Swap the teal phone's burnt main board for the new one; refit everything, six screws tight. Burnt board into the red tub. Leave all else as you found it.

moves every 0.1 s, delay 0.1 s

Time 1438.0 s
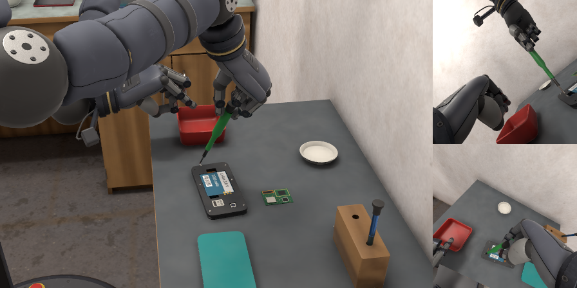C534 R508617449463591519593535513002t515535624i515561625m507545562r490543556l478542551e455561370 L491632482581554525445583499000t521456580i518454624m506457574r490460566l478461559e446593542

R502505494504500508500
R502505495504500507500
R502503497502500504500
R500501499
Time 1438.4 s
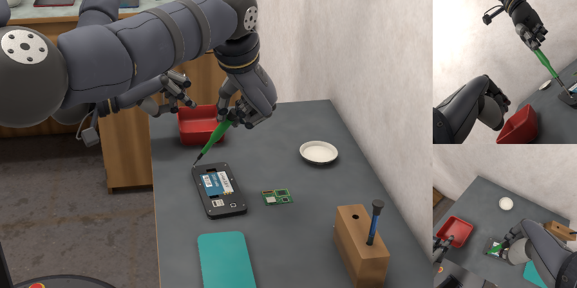C534 R508619446453585524588544515002t515535624i515561625m507545562r490543556l478542551e455561370 L491632482581554525445583499000t521456580i518454624m506457574r490460566l478461559e446593542

hold
hold
R500500500
hold
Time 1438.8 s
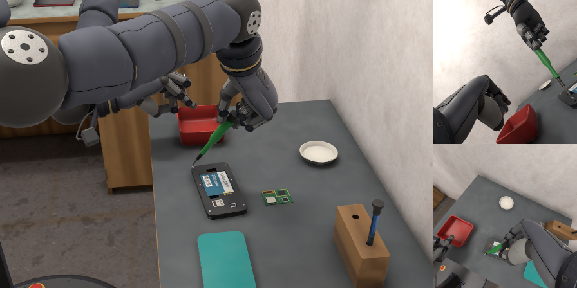C534 R508619446452585524588545515002t515535624i515561625m507545562r490543556l478542551e455561370 L491632482581554525445583499000t521456580i518454624m506457574r490460566l478461559e446593542

hold
R501500501
R501501501
R501502501
R501503500
hold
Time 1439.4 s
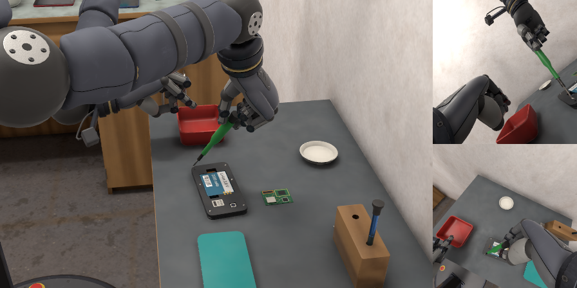C534 R509620446452585524588545515002t515535624i515561625m507545562r490543556l478542551e456562371 L491632482581554525445583499000t521456580i518454624m506457574r490460566l478461559e446593542

R500501500
hold
hold
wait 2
R499501500
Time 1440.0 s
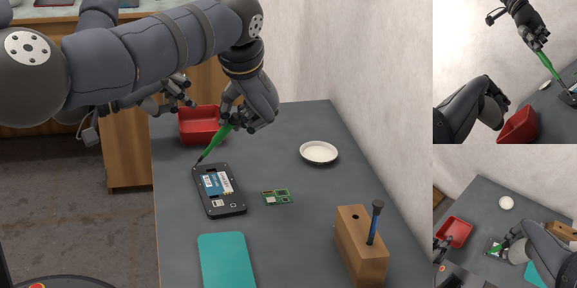C534 R509621446452585524588545515002t515535624i515561625m507545562r490543556l478542551e456562371 L491632482581554525445583499000t521456580i518454624m506457574r490460566l478461559e446593542

hold
R499501500
hold
hold
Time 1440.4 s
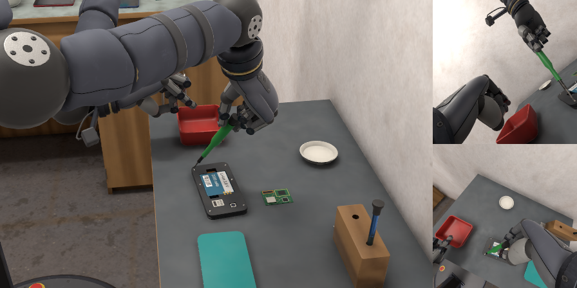C534 R509621446453585524588545515002t515535624i515561625m507545562r490543556l478542551e455562371 L491632482581554525445583499000t521456580i518454624m506457574r490460566l478461559e446593542

hold
R500500500
hold
hold
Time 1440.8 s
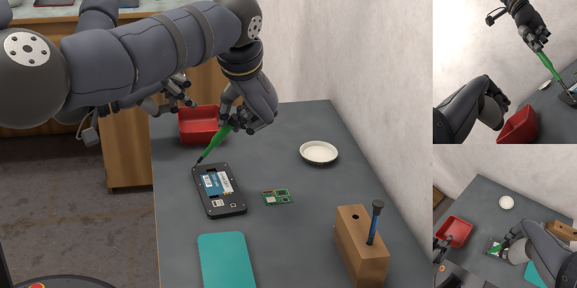C534 R509621446452585524588545515002t515535624i515561625m507545562r490543556l478542551e455562371 L491632482581554525445583499000t521456580i518454624m506457574r490460566l478461559e446593542

hold
hold
hold
hold
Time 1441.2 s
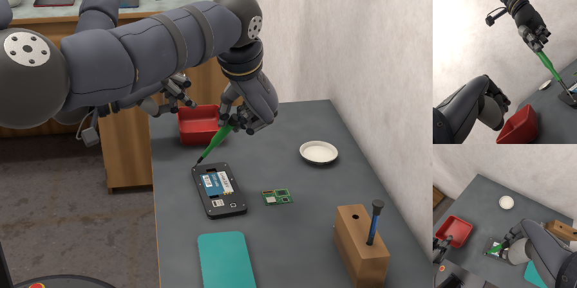C534 R509621446452585524588545515002t515535624i515561625m507545562r490543556l478542551e455562371 L491632482581554525445583499000t521456580i518454624m506457574r490460566l478461559e446593542

hold
hold
hold
hold
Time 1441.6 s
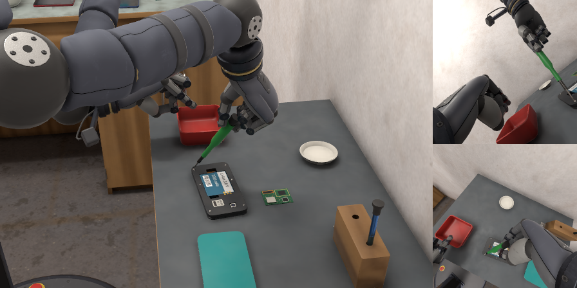C534 R509621446452585524588545515002t515535624i515561625m507545562r490543556l478542551e455562371 L491632482581554525445583499000t521456580i518454624m506457574r490460566l478461559e446593542

hold
hold
hold
hold
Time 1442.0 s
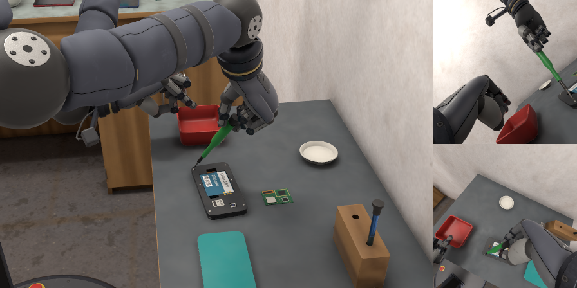C534 R509621446452585524588545515002t515535624i515561625m507545562r490543556l478542551e455562371 L491632482581554525445583499000t521456580i518454624m506457574r490460566l478461559e446593542

hold
hold
hold
Rt500510497
